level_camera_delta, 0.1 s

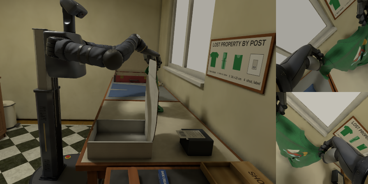R 115 113 1168, 22 97 6, 95 -23 23, 0, tips 18 44 122, 22 60 126, 4 58 125, -13 52 122, -27 53 109. L 99 111 1388, 23 97 -2, -97 24 10, 0, tips 16 -46 122, 22 -59 126, 4 -56 124, -12 -51 121, -28 -53 110. Base. Camera 442, 1 23 97, 100 -5 0

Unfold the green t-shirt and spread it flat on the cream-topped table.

R507479500501500496501t500520491i498482493m501491496r500500500l500500500 L507479501499501497500t502482491i498517493m500506497l500500500 B500500500
